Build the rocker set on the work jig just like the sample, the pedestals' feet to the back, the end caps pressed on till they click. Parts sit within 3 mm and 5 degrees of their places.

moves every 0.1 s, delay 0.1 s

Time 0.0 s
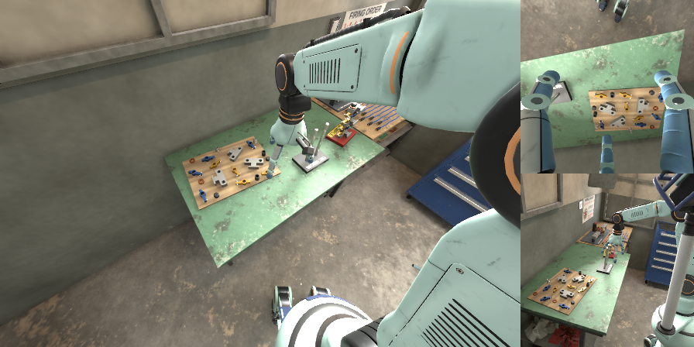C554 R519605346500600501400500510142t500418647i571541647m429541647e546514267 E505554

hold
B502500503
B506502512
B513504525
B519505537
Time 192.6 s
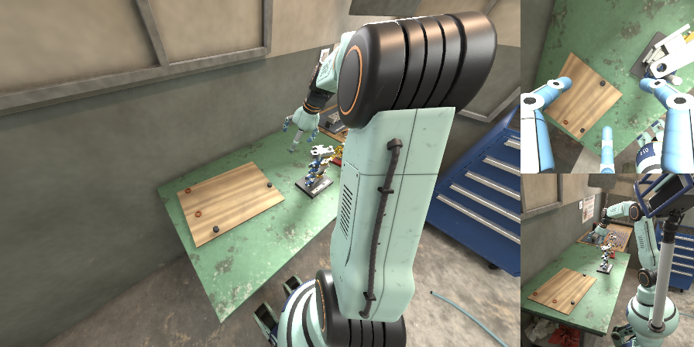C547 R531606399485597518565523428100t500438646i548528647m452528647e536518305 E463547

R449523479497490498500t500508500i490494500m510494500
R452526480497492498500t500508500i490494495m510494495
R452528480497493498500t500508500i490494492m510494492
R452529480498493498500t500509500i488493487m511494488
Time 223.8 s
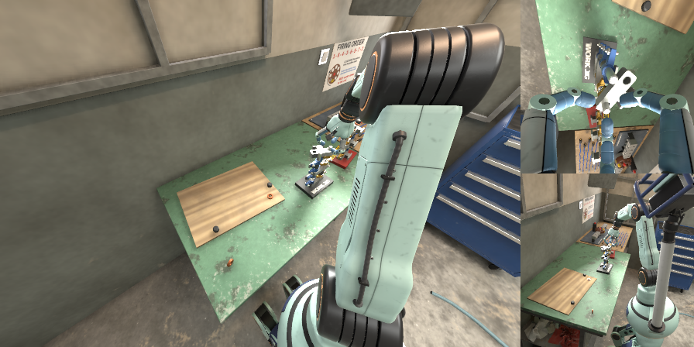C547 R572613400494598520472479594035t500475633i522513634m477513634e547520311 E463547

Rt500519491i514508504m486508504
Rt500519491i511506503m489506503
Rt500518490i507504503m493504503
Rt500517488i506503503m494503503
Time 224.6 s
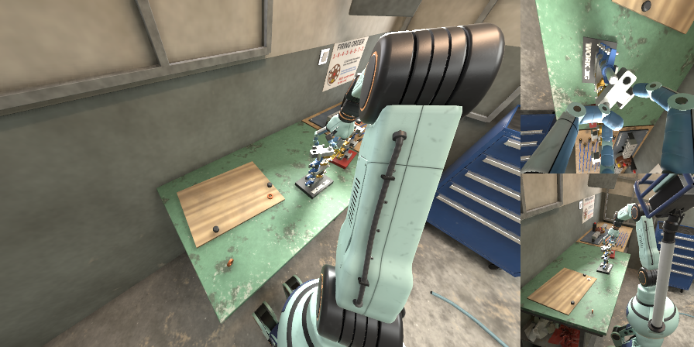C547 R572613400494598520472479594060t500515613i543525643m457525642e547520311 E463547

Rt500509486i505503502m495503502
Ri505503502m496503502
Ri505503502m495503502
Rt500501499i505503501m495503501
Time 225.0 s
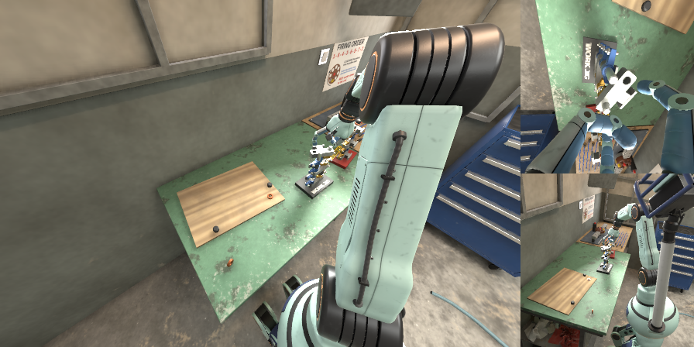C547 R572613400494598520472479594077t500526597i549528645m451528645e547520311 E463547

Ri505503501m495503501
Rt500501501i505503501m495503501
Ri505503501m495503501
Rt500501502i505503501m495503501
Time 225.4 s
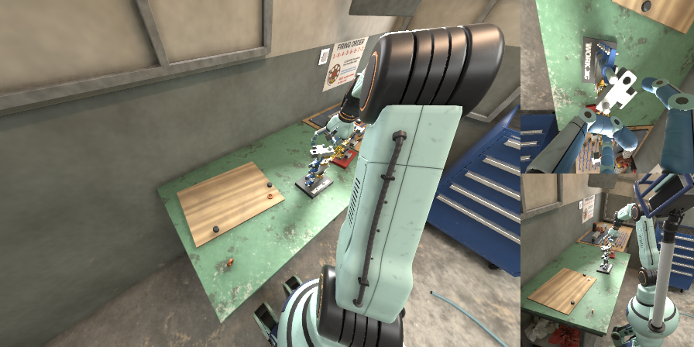C547 R572613400494598520472479594087t500527597i555532647m445532646e547520311 E463547

Ri505503501m495503501
Rt500501502i505503500m495503500
Rt500500502i506503499m495503500
Ri505503499m494503499
Rt500499498
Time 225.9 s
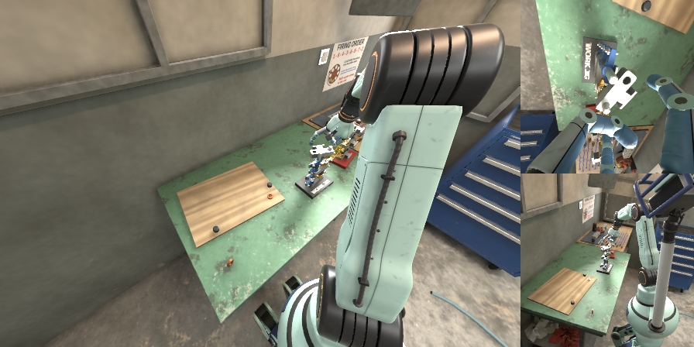C547 R572613400494598520472479594098t500528600i562536647m438536647e547520311 E463547

Rt500499497
Rm499501500
hold
hold
R499507501500504498500
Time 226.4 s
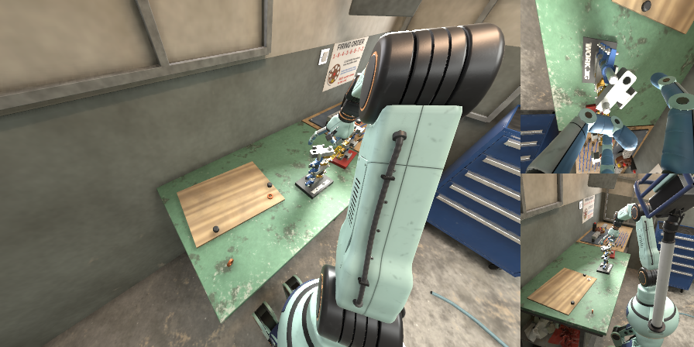C547 R572613400494598520472479594104t500527597i566538646m434539646e547520311 E463547

R497518502501509496500
R497524502501510496500t500500501
R497524501501508497500t500501501
R499522501500505498500t500501501
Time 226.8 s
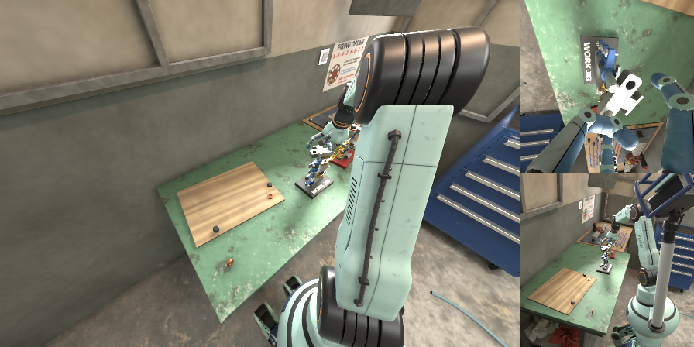C547 R571620401501598521482479596104t500527598i566538646m434539646e546521312 E463547

R500519500500502499500t500501502
R500512500
R500504500
Rt500499498
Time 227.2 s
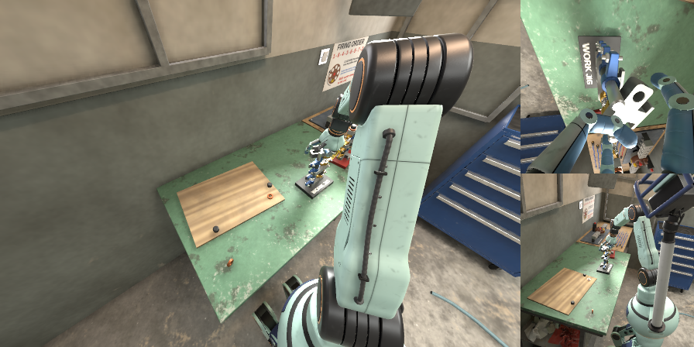C547 R571627401503598521484479597104t500528600i566538646m434539646e546523315 E463547

Rt500499497
Ri497498500m503498500
Ri492496501m507496501
Ri492496501m507496501
Ri493496501m507496501
Rt500500501i493496500m507496500
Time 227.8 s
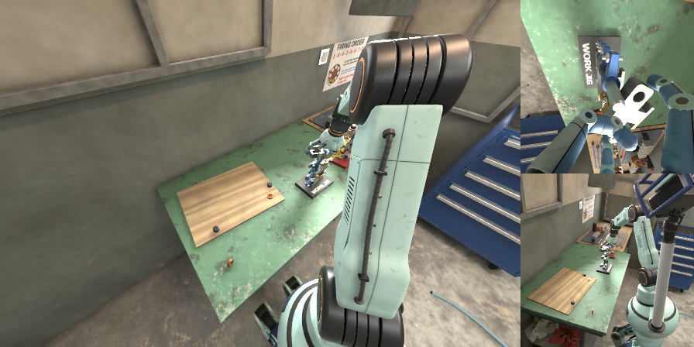C547 R571627401503598521484479597095t500527597i560535647m439535647e546523315 E463547

Ri492495500
R500500500i491496500m506496499
Rt500501502i488496501m508495500
Ri485497501m511494501
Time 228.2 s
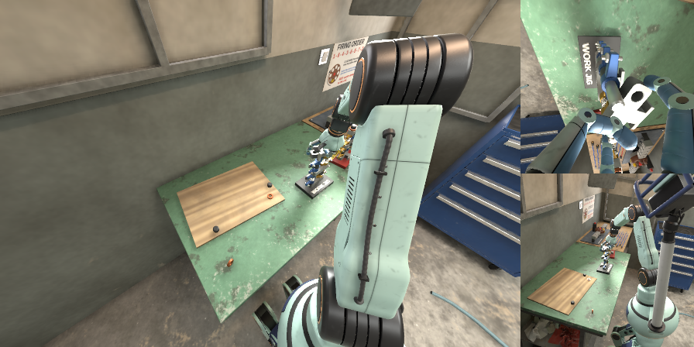C547 R571627401503598521484479597090t500527598i558531647m442533646e546523315 E463547

Rt500501502i482497501m514493501
Ri480497501m517493501
Rt500499498i479499501m518494501
hold
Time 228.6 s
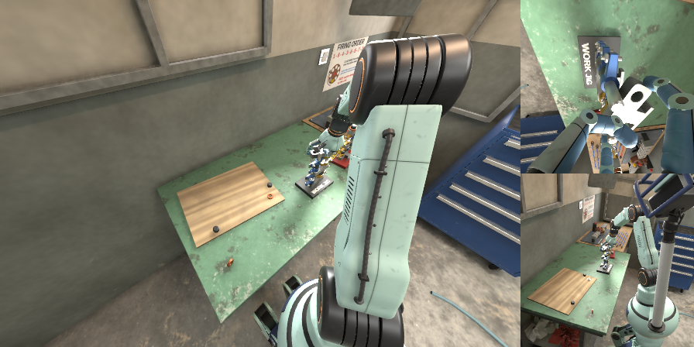C547 R571627401503598521484479597090t500528600i557532647m442532646e546523315 E463547

hold
R501495499500501503500
R501490499501500506500
R501484499501500505500i493495500m509498501
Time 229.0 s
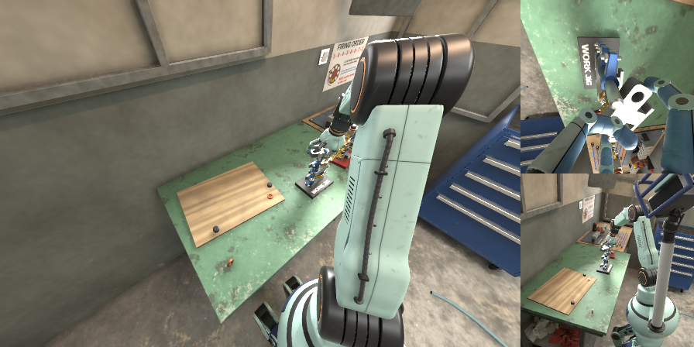C547 R571626401500598521485479597090t500527598i557534647m442531646e546523315 E463547

R501481499i492493500m513497500
R500480500500500501500i490492501m517497501
R500480500t500500501i486494501m519496501
R503482499500491500500i482497501m519497501
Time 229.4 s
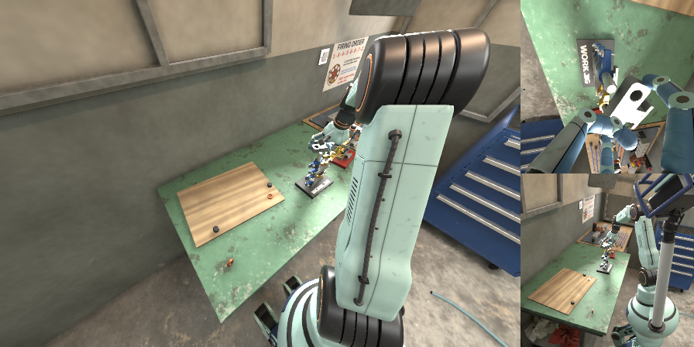C547 R571617401496598522485478596089t500527598i559528646m444532646e546521312 E463547

R507483499500477500500t500501502i478501501m519497501
R509487500501469501500
R510493500501468501500
R507497500500477500500
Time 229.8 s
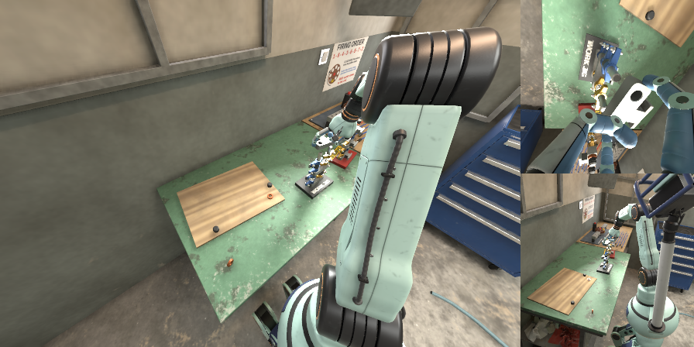C547 R574612400487597519448477582090t500528600i558531646m443532647e550522313 E463547

R502498500500491500500
hold
hold
R502508496
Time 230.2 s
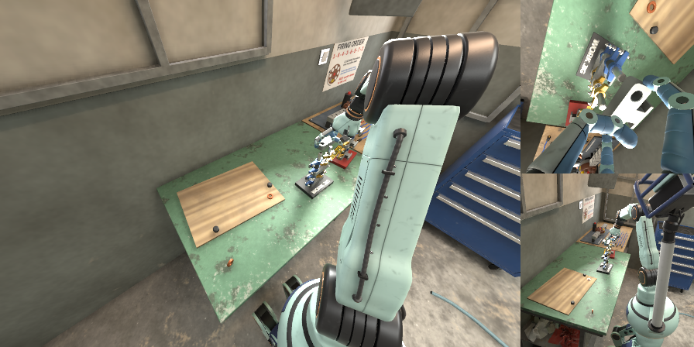C547 R575612400486597517441478578090t500528600i558531646m443532647e550522314 E463547

R503515493501500500500
R502515494
R501511497
R500506500
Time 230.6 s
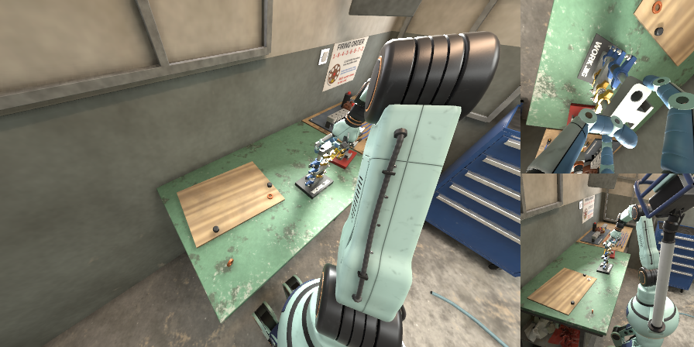C547 R576617398486597518441477577090t500528600i558531646m443532647e551522314 E463547

hold
hold
hold
R500511500
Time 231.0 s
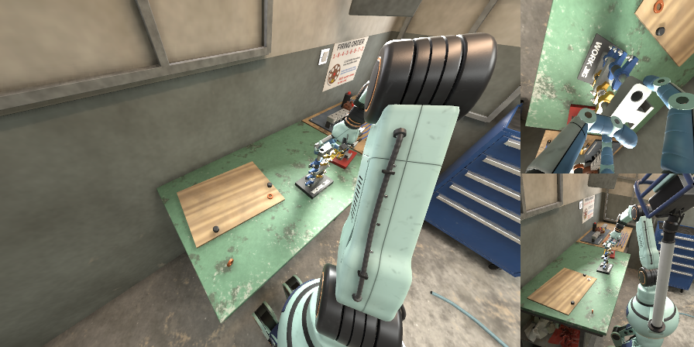C547 R576618398486597518441477577090t500528600i558532646m443532647e551523314 E463547

R500521500
R501521500
R501515499
R500507500
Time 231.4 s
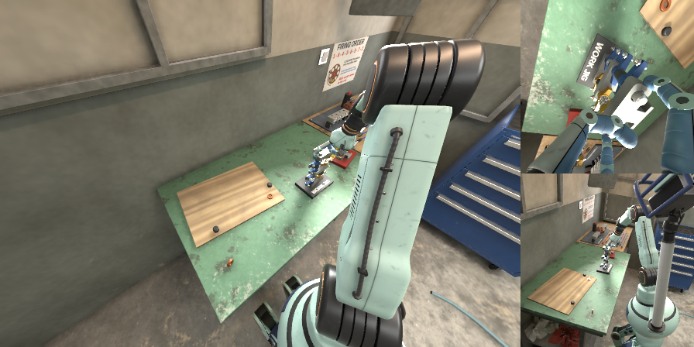C547 R576626398486597518441477577090t500528600i558532646m443532647e552524317 E463547

R500502500
hold
hold
Rt500499499i505503500m494503500
hold
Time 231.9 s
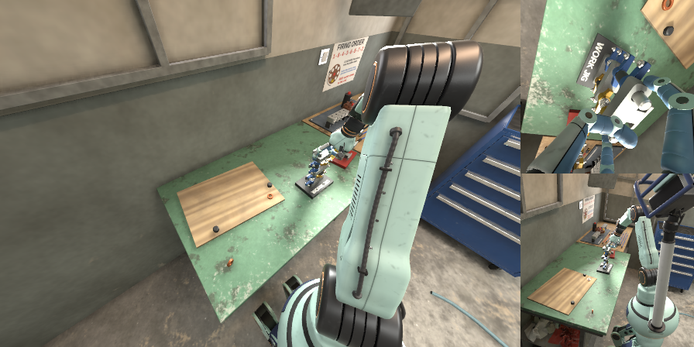C547 R576627398486597519441477577090t500528600i558532646m443532647e552525317 E463547

Rm494504500
Rt500500501i505503500m494504500
Rt500501502i504503500
Rt500501501i502502500m498501500
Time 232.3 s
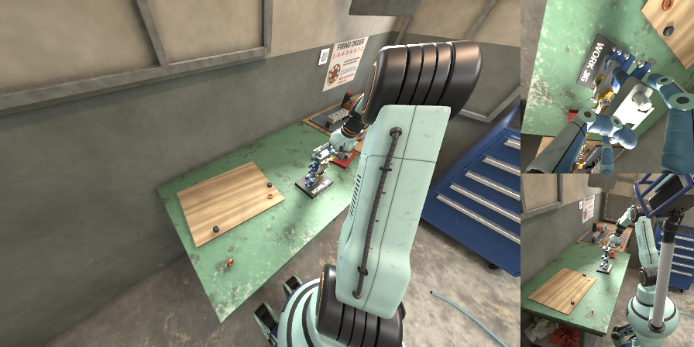C547 R576627398486597518441477577100t500527599i564536647m436537647e552525317 E463547

Rt500500498
Rt500499497m501500500
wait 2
R495497506503495495500
R490496511506489490500
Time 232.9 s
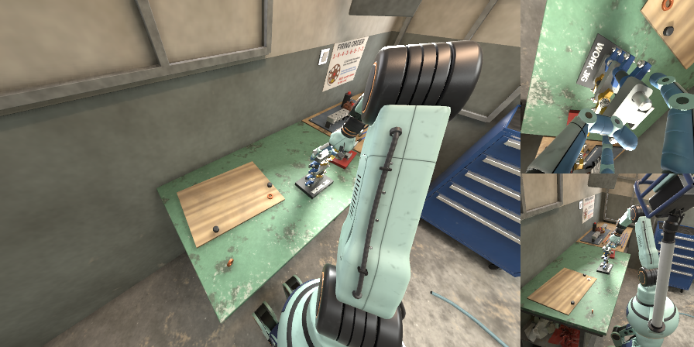C547 R576627399487597519440477577102t500527597i565537647m435537647e552525317 E463547

R488499511508487488500
R490502510508487488500t500500501
R494505506506491490500
R498505501504494494500
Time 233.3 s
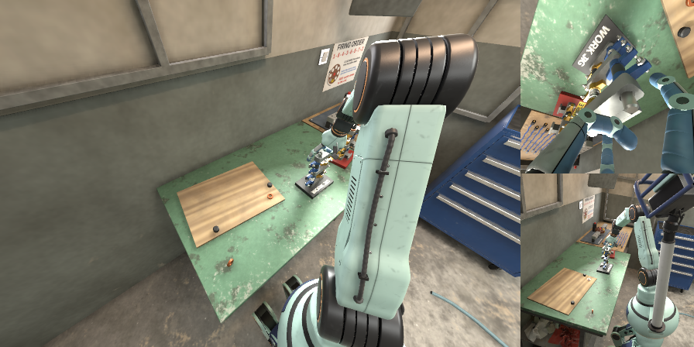C547 R571627404499596528423481561102t500527598i565537647m435537647e547523315 E463547

R502503498502497497500t500501502
R503502496
hold
Rt500499498i499500500
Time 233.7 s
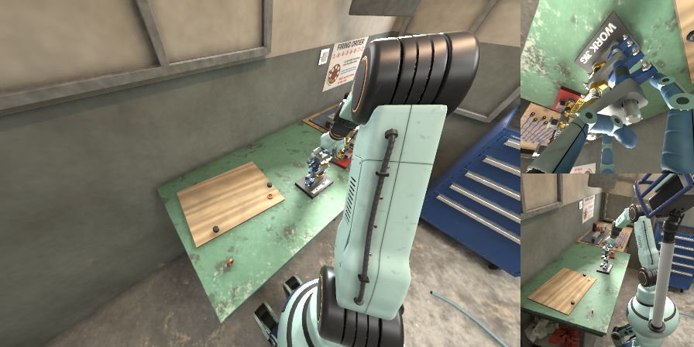C547 R572628403502595530420483558102t500528600i565537647m435537647e546522314 E463547

Rt500499497
hold
R500499501
R498493504
R495485506i501500500
R495473505
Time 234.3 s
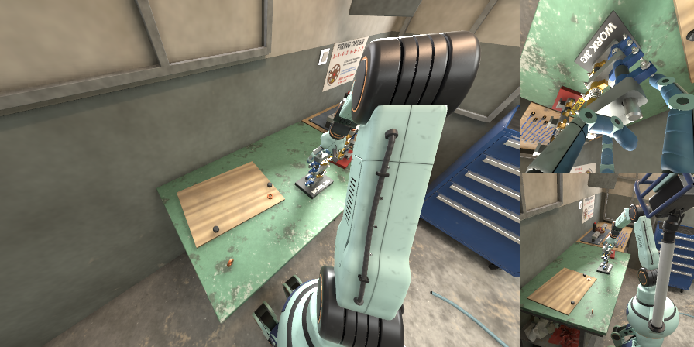C547 R572627404502595531420483558101t500527597i564537647m435537647e546522314 E463547

R497464503t500500501
R499467501
R500475501t500501502
R500486501
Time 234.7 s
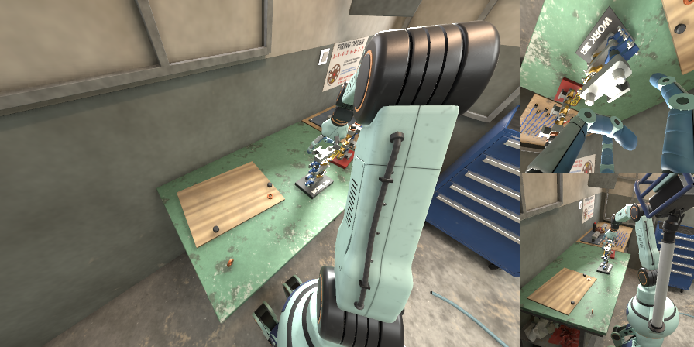C546 R570614405502595531421483558102t500527598i565538647m435538647e544520310 E463547

Rt500501502
hold
Rt500499498
R499501499t500489510i495497500m504497500
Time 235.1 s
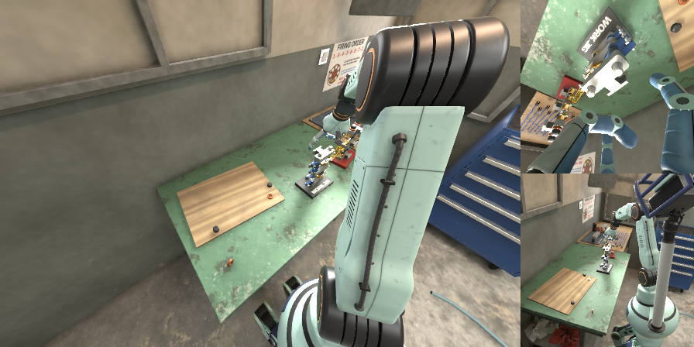C547 R570610405502595530421483558103t500528600i565538647m435537647e544519309 E463547

R493507493499497500500t500464528i489494500m510494500
R484513486497494500500t500446532i490494500
R475520478495492500500i490494500m509495500
R468526472494489500500t500474508i490494500m510495500
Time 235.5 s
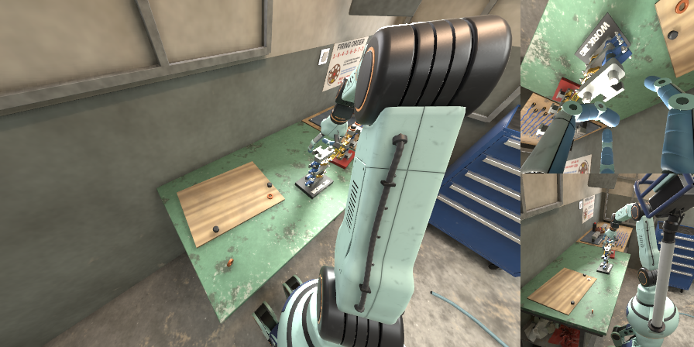C547 R567613402501596529418484555073t500498624i556533647m443533647e543519308 E463547

R464530472494488500500i490494500m510494500
R463533474493487500500t500497500i490494500m510494500
R462534478493487499500t500494500i490494499m510494499
R461536480494488499500t500499500i490494496m510494497
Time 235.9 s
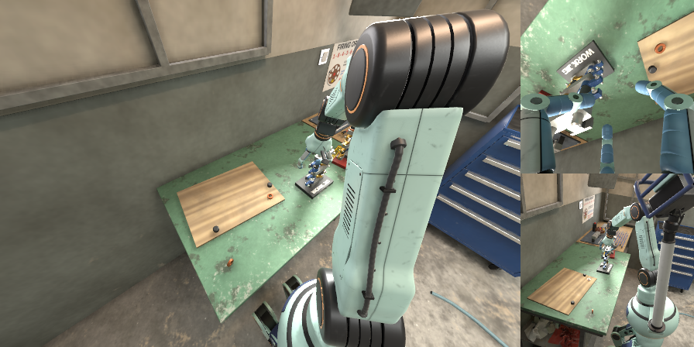C546 R552626390497598520409489541073t500472633i545526647m454527647e539518306 E463547

R461538484494488499500t500501500i490494492m510494493
R461540488494488499500i488493487m511494488
R460540493494489499500i489494490m511494489
R461540496495490498500t500499503i499500500m503499499
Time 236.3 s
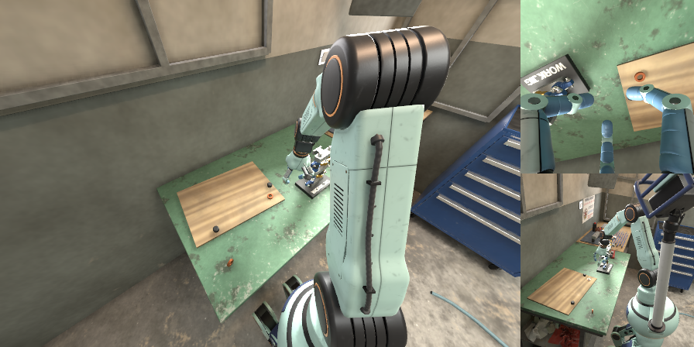C546 R534643383497599510403495524053t500472633i532518639m467519640e534522313 E463547

R462539498496490498500t500494505i499499501m502499501
R465537498496491498500t500493504i498499498m503498498
R473529499497493499500t500498497i498499496m502499495
R482519499498495500500t500504495i498499497m501499496
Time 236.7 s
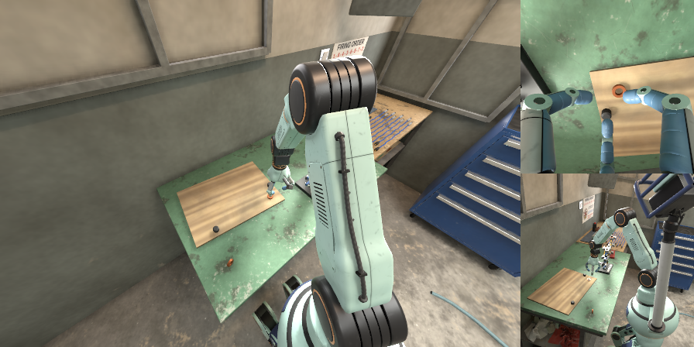C547 R517661381500600502400500510049t500467637i528516636m472516637e525531324 E463547

R491509499t500506496i498499499m502499499
Rt500503499
R500500500500500500500m502499500
Rt500498501
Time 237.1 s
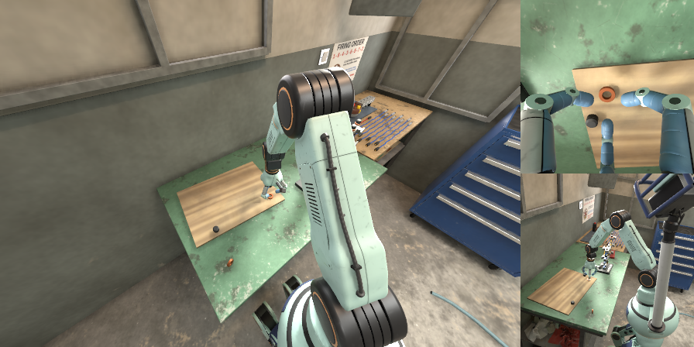C547 R512666381500600500400500505042t500471633i525514633m475515633e522535327 E463547

Rt500501500
R500502500
R500511500
R500520501
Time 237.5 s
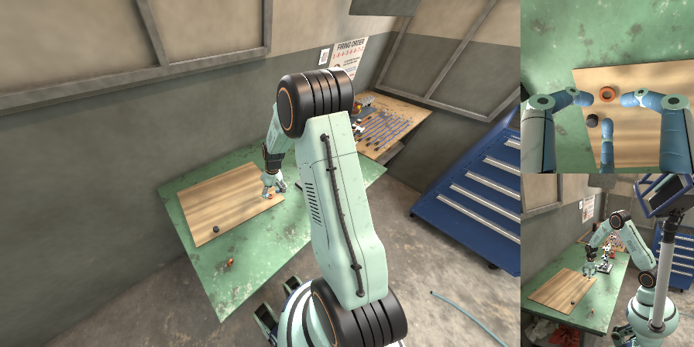C546 R512667381500600500400500505041t500472633i524514633m476514633e522536329 E463547

R500523502
R500521501
R500512500500500501500
hold
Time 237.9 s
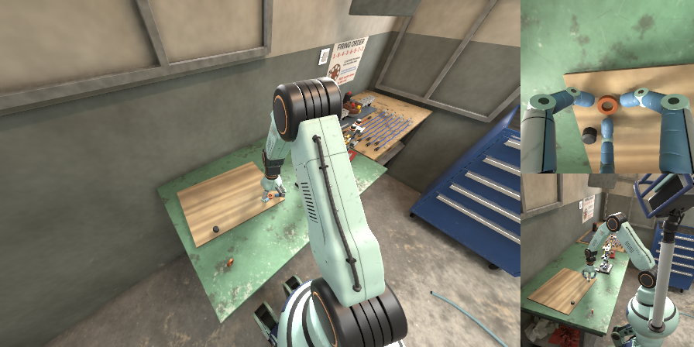C547 R512675381500600500400500505040t500472633i524514633m476514633e521541333 E463547

R500502499
hold
Rt500505500i496498500m504498500
hold
Ri496498500
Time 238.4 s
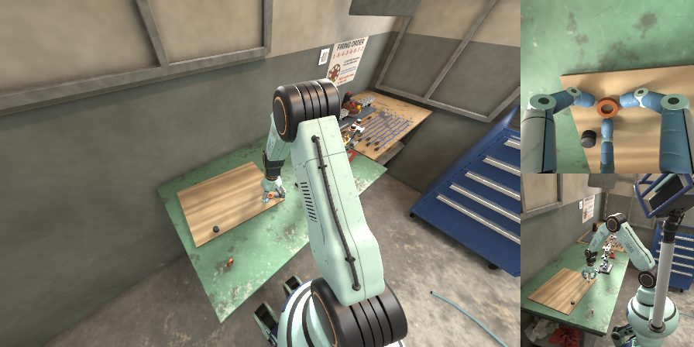C547 R512676381500600500400500505039t500473632i524514632m476514632e521541333 E463547

Rt500503500i496498500m504498500
Ri496498501m503498501
Rt500502501i496498501m503498501
Rt500503501i496498501m503498501
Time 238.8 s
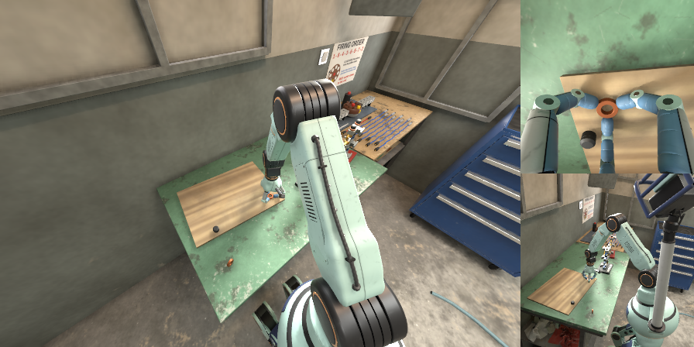C547 R512676381500600500400500505028t500478632i519511632m481511632e521541333 E463547

R500501500t500499500i499499500m501500500
R500498500t500501499i497498498m503498498
R500493500t500502498i496497497m504498497
R500484500t500504498i495497497m505497497
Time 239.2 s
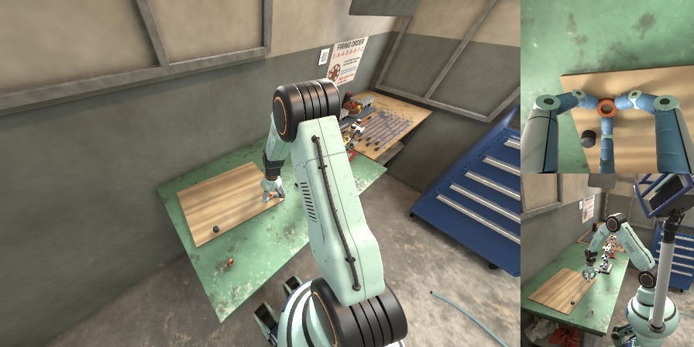C547 R512676381500600500400500505027t500478633i518510633m482511633e521541333 E463547

R502475502
R509464508
R516455514
R522452519
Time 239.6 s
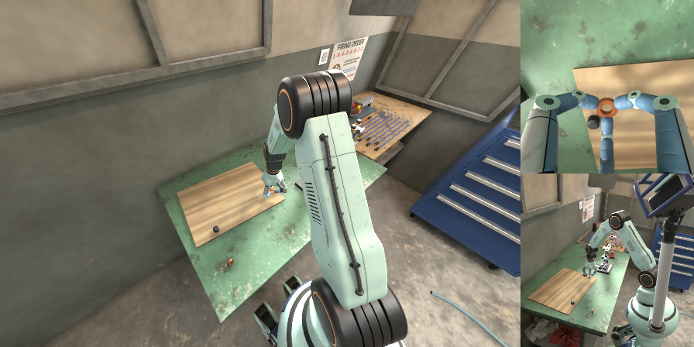C547 R514665383500600500400500505025t500479632i517510632m482510632e524535328 E463547

R525451523
R526451524
R527452523
R530454523
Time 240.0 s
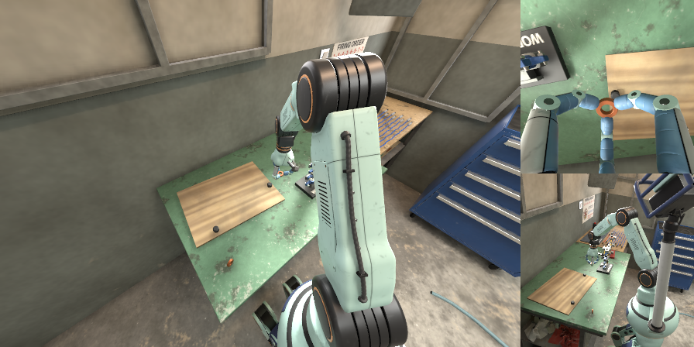C547 R524643392499600500400499505025t500479632i517510632m482510632e530529322 E463547

R534456523
R539461521
R545466519
R550474516
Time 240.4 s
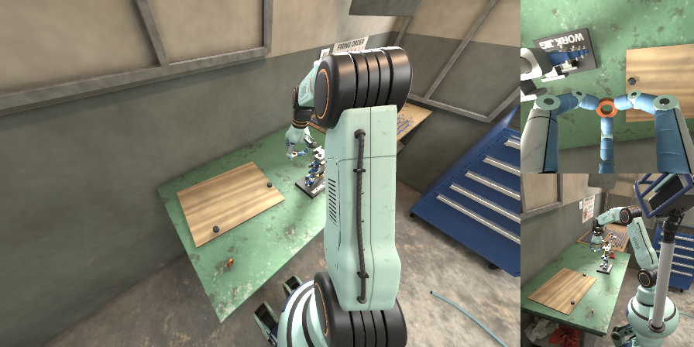C547 R540624401500600500400500505025t500479632i517510632m482510632e536527321 E463547

R554481513
R555489510
R553494508
R543497505
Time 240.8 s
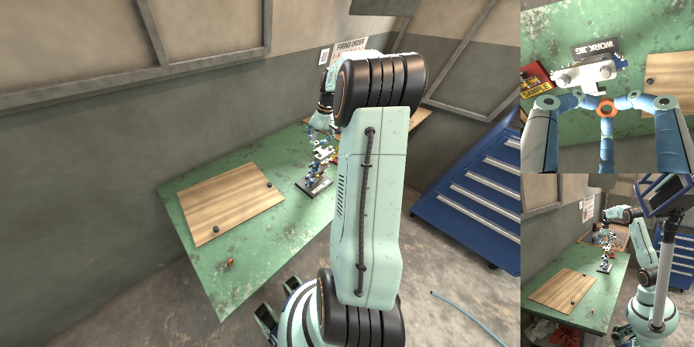C547 R563615407499600500400499505025t500479632i517509632m482510632e546530325 E463547

R529499503
R515500501
hold
hold
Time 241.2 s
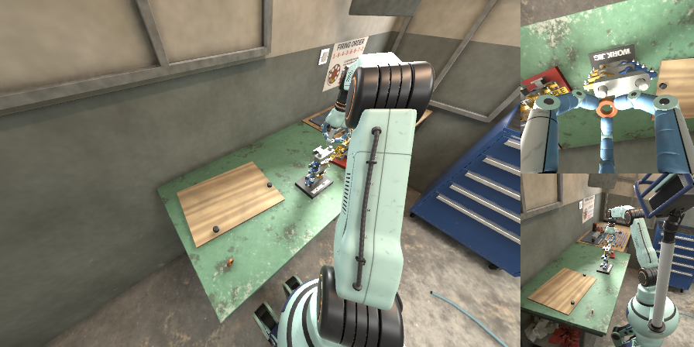C547 R577614409500600500400500505025t500479632i517509632m482510632e552533328 E463547

hold
hold
R503509500
R506517500
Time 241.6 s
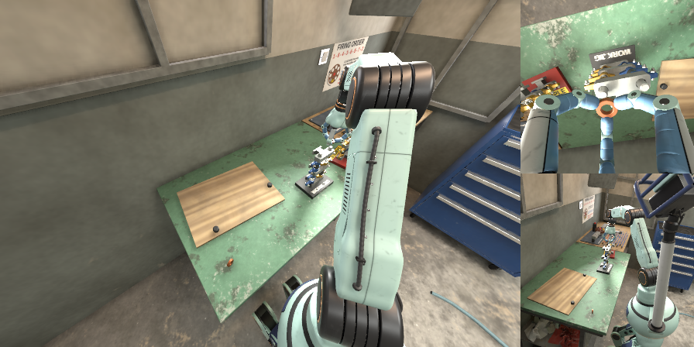C547 R577614409500600500400500505025t500479632i517509632m482510632e552533327 E463547

R505518500499500499500
R502514500
R500508500500500500500
hold
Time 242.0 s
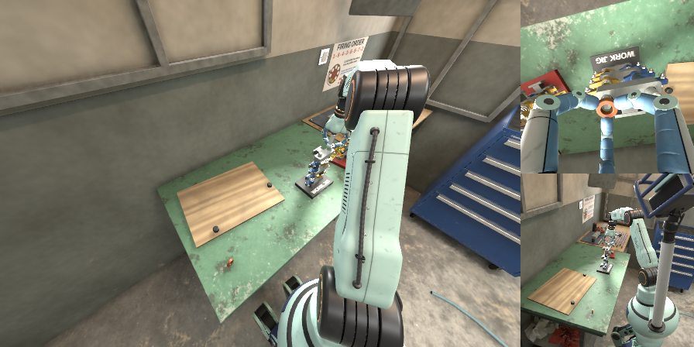C547 R578621409501600499400501505025t500479632i517509632m482510632e552535329 E463547

hold
hold
R500506500
R500511500
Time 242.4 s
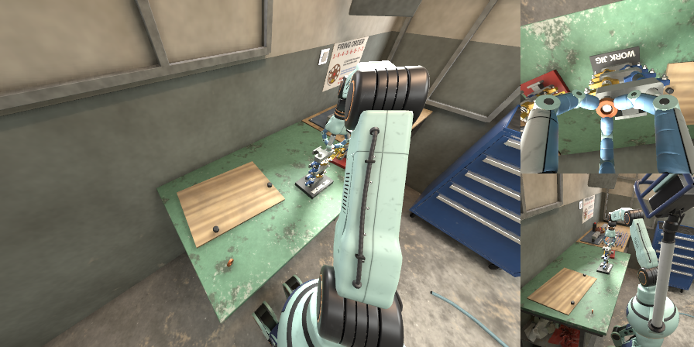C547 R579622409501600499400501505025t500479632i517509632m482510632e553535330 E463547

R500508500
hold
hold
hold
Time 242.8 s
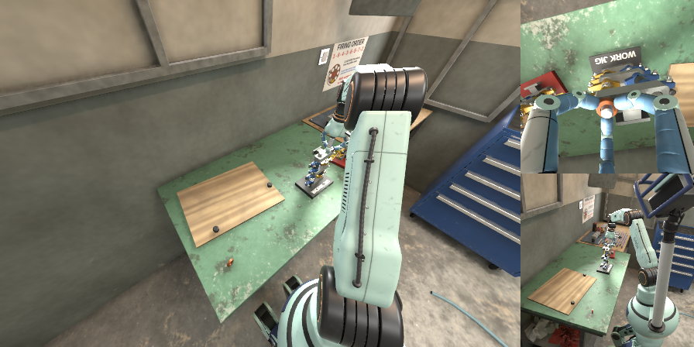C547 R578625409501600499400501505025t500479632i517509632m482510632e553535330 E463547

Rt500502499i497499499m502499499
Rt500499500i499500500m501500500
Rt500498500i502501500m498501500
Rt500496500i504502500m496502500
Rt500493501i507504500m494503500
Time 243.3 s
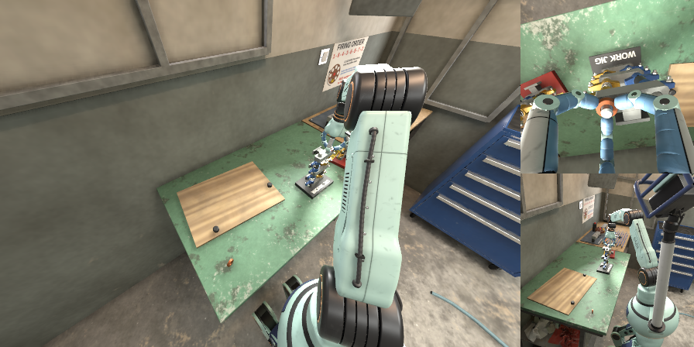C547 R579625409501600499400501505027t500478632i518510633m481510632e553535330 E463547

Rt500495500i506504500m495503500
hold
Rm499501500
hold
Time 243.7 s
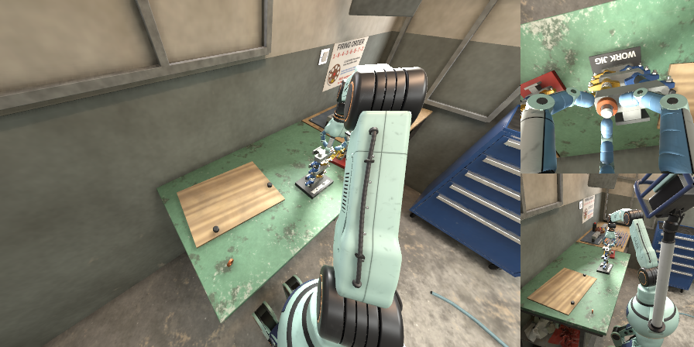C547 R579624409501600499400501505040t500472632i524514633m476513632e553535330 E463547

hold
hold
R500487500t500496501i505503502m495503502
R498475498500499500500t500493504i506504505m493504505
R485473486500494500500
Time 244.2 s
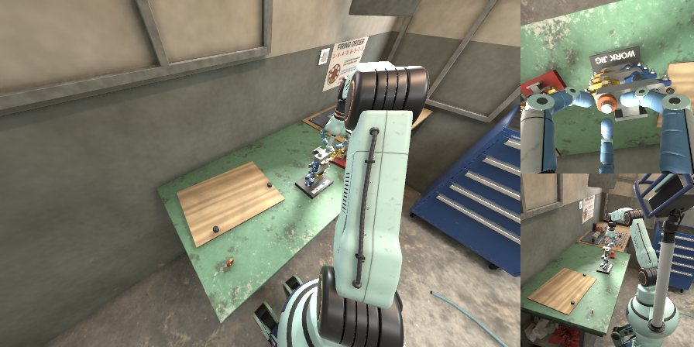C547 R578621408501600499400501505045t500470633i527515634m474515633e553535329 E463547

R471478474500489500500
R462487465500485500500
R457496461500483500500
R456502460500482501500
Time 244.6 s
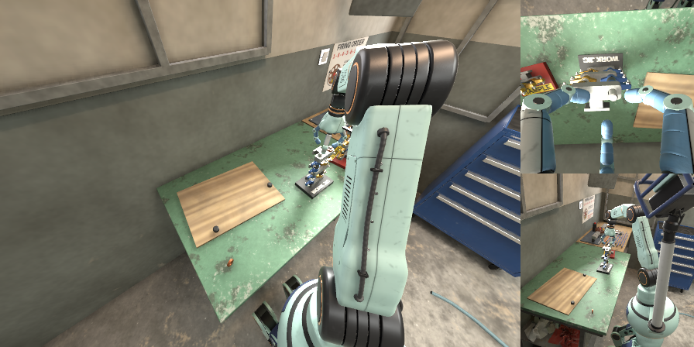C546 R566613397501600500401501487055t500465636i531518638m469518637e546525318 E463547

R456506459499482501500
R457511459499483500500t500500501
R458515461499484500500
R458520462499483501500t500499501
